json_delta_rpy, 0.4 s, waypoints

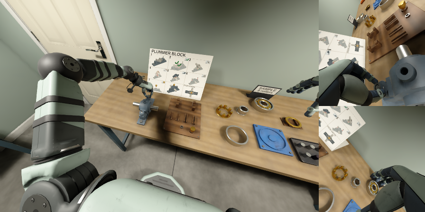R 448 -357 343, 0 0 -100, 100 0 0, 81, tips 13 -10 103, 18 89 104, 3 90 105, -11 90 102. L 582 207 91, -1 -1 -100, -42 91 0, 7, tips 15 -25 105, 14 -52 106, 5 -38 52, -8 -37 47. Base. Head 14 52. Camera 128 17 597, 60 15 -79, 25 -97 0

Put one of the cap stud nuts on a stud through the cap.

{"right": {"position": {"x": 0.1, "y": 0.7, "z": 0.2}}, "left": {"position": {"x": -0.2, "y": -0.2, "z": -1.1}, "rotation": {"roll": 0.1, "pitch": 0.2, "yaw": 36.7}, "grip": 0.16, "thumb": {"thumb_x": -1.2, "thumb_y": 4.5, "thumb_z": 0.0}, "index": {"index_x": -0.9, "index_y": -5.5, "index_z": -0.3}, "middle": {"middle_x": 0.0, "middle_y": 1.0, "middle_z": 3.0}, "ring": {"ring_x": 0.0, "ring_y": 1.0, "ring_z": 2.0}}, "base": {"forward": 0.1, "left": 0.1, "turn_left": 0.0}}
